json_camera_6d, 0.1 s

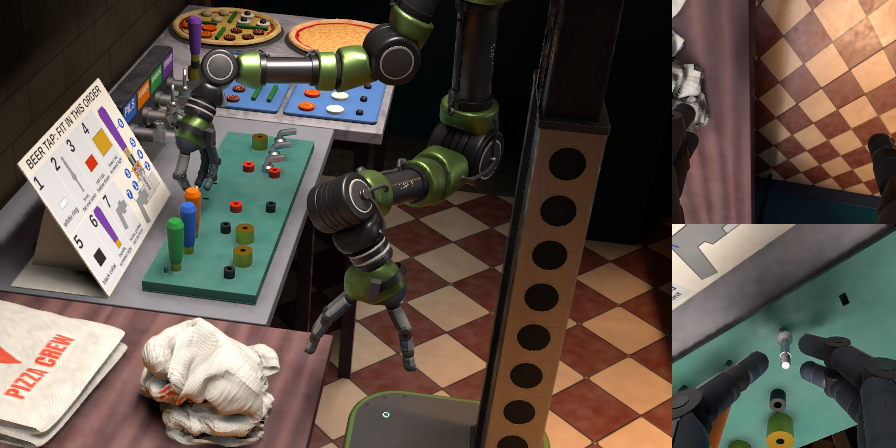R -279 -77 1965, -6 86 50, 54 -40 74, 23, tips 0 -21 146, 12 20 147, -12 19 146. L 37 190 1468, -18 92 35, 98 20 -4, 126, tips 0 75 145, 12 -74 147, -12 -74 147. Base. Camera 994, 6 -87 -50
{"right": {"position": [-0.279, -0.077, 1.965], "rotation": [-0.837, -0.314, 0.447, 0.544, -0.397, 0.740], "gripper": 0.023, "thumb": [0.000, -0.021, 0.146], "index": [0.012, 0.020, 0.147], "middle": [-0.012, 0.019, 0.146]}, "left": {"position": [0.037, 0.190, 1.468], "rotation": [0.103, -0.337, 0.936, 0.979, 0.201, -0.036], "gripper": 0.126, "thumb": [0.000, 0.075, 0.145], "index": [0.012, -0.074, 0.147], "middle": [-0.012, -0.074, 0.147]}, "base": [0.000, 0.000, 0.000]}

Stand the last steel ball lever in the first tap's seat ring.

{"right": {"position": [-0.280, -0.053, 1.979], "rotation": [-0.837, -0.316, 0.447, 0.544, -0.395, 0.741], "gripper": 0.023, "thumb": [0.000, -0.021, 0.145], "index": [0.012, 0.020, 0.147], "middle": [-0.012, 0.019, 0.146]}, "left": {"position": [0.037, 0.190, 1.468], "rotation": [0.103, -0.336, 0.936, 0.979, 0.200, -0.036], "gripper": 0.126, "thumb": [0.000, 0.075, 0.145], "index": [0.012, -0.074, 0.147], "middle": [-0.012, -0.074, 0.147]}, "base": [0.000, 0.000, 0.000]}
